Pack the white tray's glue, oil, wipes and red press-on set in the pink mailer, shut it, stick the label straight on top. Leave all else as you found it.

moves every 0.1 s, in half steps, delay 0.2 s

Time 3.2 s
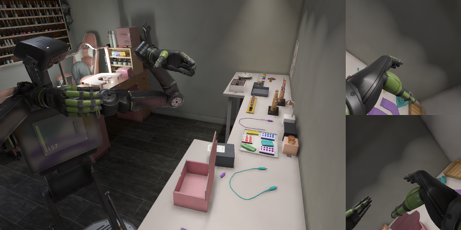C527 R445552390594508533533487407096t515488623i521606624m504606625r487607622l472604602e383572327 L502543420508513401400499491096t515512623i521394624m504394625r487393622l472396602e498601495

hold
hold
B499503499
B496509498
B493515497
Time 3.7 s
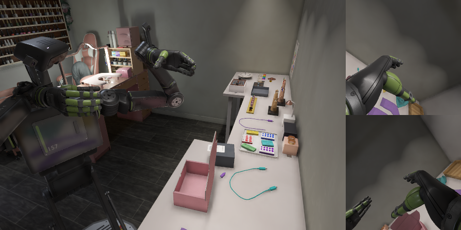C527 R445552390594508533533487407096t515488623i521606624m504606625r487607622l472604602e383572327 L502543420508513401400499492096t515512623i521394624m504394625r487393622l472396602e498601496

B491521497
B489526496
B486531494
B484536493
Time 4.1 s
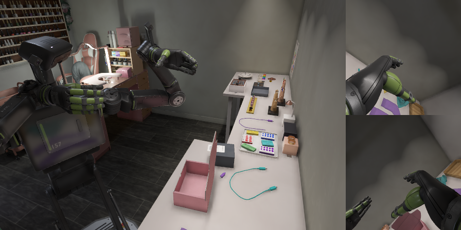C527 R447552395594508532533487406096t515488623i521606624m504606625r487607622l472604602e385571333 L504542424507513401400499492096t515512623i521394624m504394625r487393622l472396602e501601501

B482540493
B481544492
B479548491
B478551491
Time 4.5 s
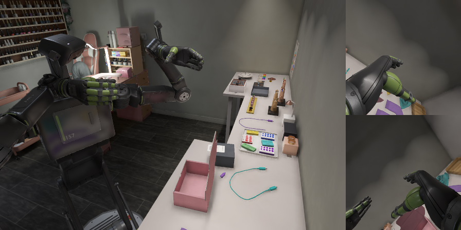C527 R454552409595508530531487406096t515488623i521606624m504606625r487607622l472604602e391571348 L512543438506513401400499494096t515512623i521394624m504394625r487393622l472396602e510601513

B477554490
B476556490
B475557490
B475558490
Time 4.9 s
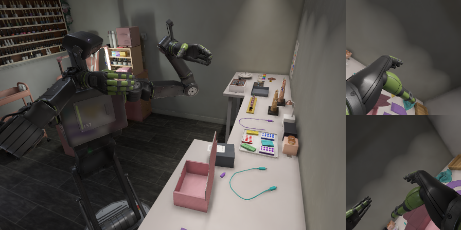C527 R464552429596508527528487405096t515488623i521606624m504606625r487607622l472604602e399571370 L523543456503513401400499497096t515512623i521394624m504394625r487393622l472396602e523601532

B474559489
B474559489
B475558489
B476557490
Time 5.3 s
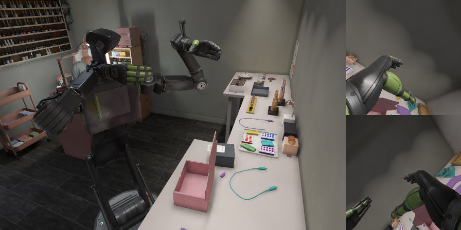C527 R476552452597508524525487404096t515488623i521606624m504606625r487607622l472604602e409572395 L536543477499513401400499500096t515512623i521394624m504394625r487393622l472396602e538601552

B476555490
B477552490
B479549491
B480546492
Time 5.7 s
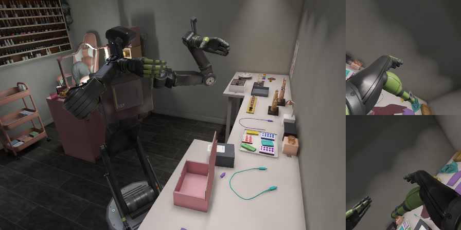C527 R489552474597508521522487403096t515488623i521606624m504606625r487607622l472604602e420572418 L549543497496513401400499504096t515512623i521394624m504394625r487393622l472396602e554601572

B482542492
B484537493
L495496497 B486533494
B487528495
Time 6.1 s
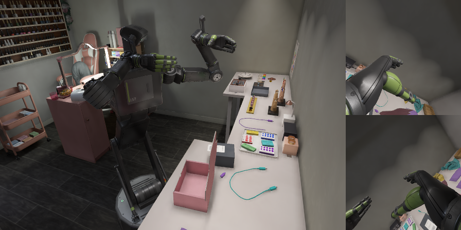C527 R500552491598508518519487403096t515488623i521606624m504606625r487607622l472604602e429572437 L561543512494513401400499506096t515512623i521394624m504394625r487393622l472396602e567601588

B490523496
B492517497
B495511498
R495498497 B498505499
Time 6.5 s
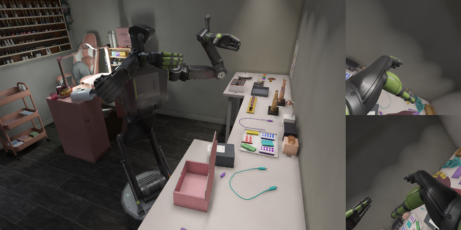C527 R507552502598508517518487402096t515488623i521606624m504606625r487607622l472604602e435572449 L568543522492513401400499508096t515512623i521394624m504394625r487393622l472396602e576601597

hold
hold
hold
hold
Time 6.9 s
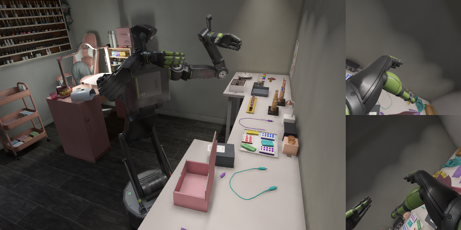C527 R508552504598508516517487402096t515488623i521606624m504606625r487607622l472604602e436572452 L569543524492513401400499508096t515512623i521394624m504394625r487393622l472396602e578600599

hold
hold
hold
hold
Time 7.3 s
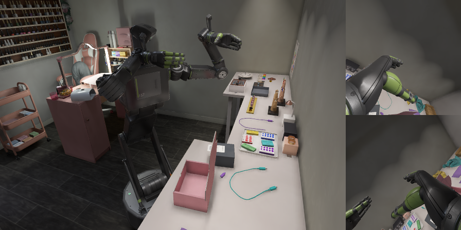C527 R508552504598508516517487402096t515488623i521606624m504606625r487607622l472604602e437571452 L569542524492513401400499508096t515512623i521394624m504394625r487393622l472396602e578601599

R507500469499496513500 L501514496504510491500t500494501i500506501m500507500r500507500l500505503
R516504440498494525500 L509534494508518484500t500489501i500512501m500512500r500512500l500509505
R511518419497490530500 L514546490509524479500t500487501i500514501m500512500r500512500
R500532409498488532500e410544469 L516548492511526477500t500487500i500512500m500512500r500512500l501510504
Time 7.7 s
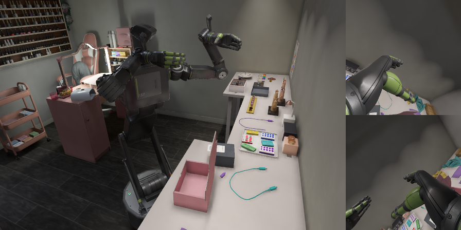C527 R509552502598512517519488403096t515488623i521606624m504606625r487607622l472604602e434573451 L570544524489515402401502511096t515511623i521396625m504395625r487394622l472396603e578604598

R487544408498486532500 L516550492508526475500t500488500i500511500m500512500r500512500l501510503
R476550413497484530500 L513550495506526474500t500488500i500511500m500512500r500512500l501509502
R473556416498484525500 L513550495506526474500t500494500i500510500m500512500r500511500l500507501
R473558416497486521500 L515552492506526474500t500495500i500501500m500500499r500505500l500505500
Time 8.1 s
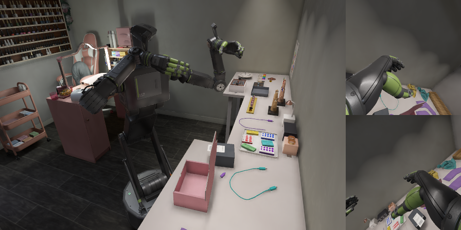C527 R510560483590535525530492405096t515488623i521606624m504606625r487607622l472604602e415583445 L573556522474525407406517531068t515495624i521413626m504411625r488411622l473409608e574622589

R471560418497488519500 L516554492505524472500i500503500m500504500r500504500l500504500
R471560418496490516500 L516558492505522470500t500497500i500502500l500504500
R470562419495494514500 L516560492502522468500t500501500i500501500m500500501
R468562419493496512500 L516560490502520468500t500495500i500503500m500501500e473538484
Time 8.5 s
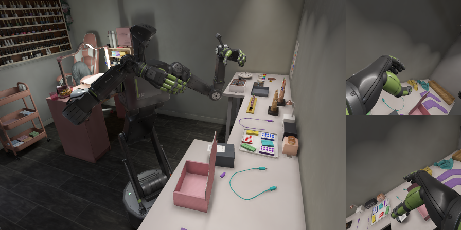C527 R504574464579550534541497409096t515488623i521606624m504606625r487607622l472604602e397594445 L577568520462535414419533549053t515487624i521419626m504418625r488420622l473418609e568635585

R470560421493498512500 L516562490504518468500t500497500i500501500m500501500
R470560421491500513500 L516562490506518466500t500496500i500503500
R470560421491500513500 L516562492506520468500t499500500i500500499
R470562421491498515500 L516562492506520468500t500501500m500501500
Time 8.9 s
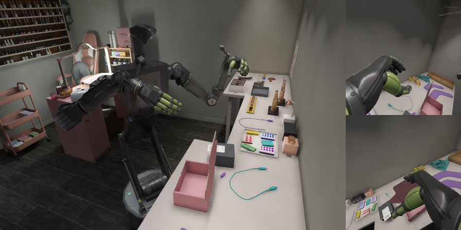C527 R497588446573559535545497411096t515488623i521606624m504606625r487607622l472604602e385601448 L581583518459546421437549561047t515484624i521423626m504421625r488422622l473420609e562644583

R472562420494496518500 L516560490506520468500t500501500i500499500
R472560420495496520500 L516558490509520469500
R472560420495494520500e504502499 L514558490509520469500
R472562420494494518500e510504498 L515558492507520469500
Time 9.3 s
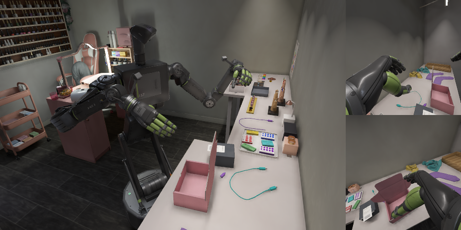C527 R490602428564569532547498412096t515488623i521606624m504606625r487607622l472604602e380604450 L585597516460559430461558571046t515484624i521423625m504423625r488422622l473420609e559647583

R472560420494494518500e517506496 L515558492507522471500
R472562420495494520500e529504491 L515556492509522471500
R474558420495494520500 L515556492509522469500
R475556424495494520500 L515556492507522469500
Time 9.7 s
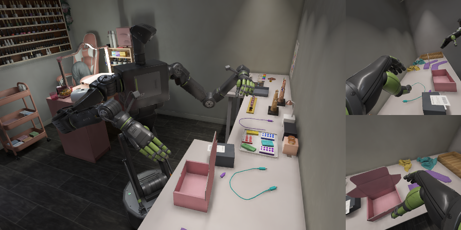C527 R484617409552579533551502414096t515488623i521606624m504606625r487607622l472604602e382605449 L589611514465572440487560579046t515484624i521423625m504423625r488422622l473420609e559646583

R478548437494494516500 L515556492507522471500
R482536453495496512500 L514558490509522471500
R487518474498498507500 L512558491509522471500
R494504493 L513556493507522471500
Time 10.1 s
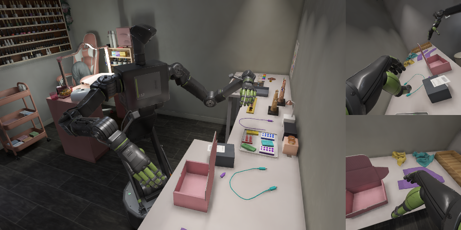C527 R478630393539586533555507416096t515488623i521606624m504606625r487607622l472604602e390606447 L593625512472582450514555582046t515484624i521423625m504423625r488422622l473420609e561645583

L513558493507522469500
R499498502 L513558493507522469500
L513558493507522471500
L514560490509522471500
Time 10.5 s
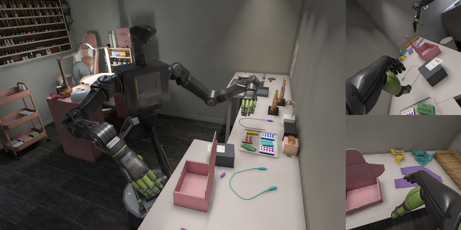C527 R476633389536588532555508417096t515488623i521606624m504606625r487607622l472604602e393606447 L597639510484590459539544581046t515484624i521423625m504423625r488422622l473420609e563642582

L512564491509522471500
L513564493507522471500
L513570493507522471500
L511576493507522471500
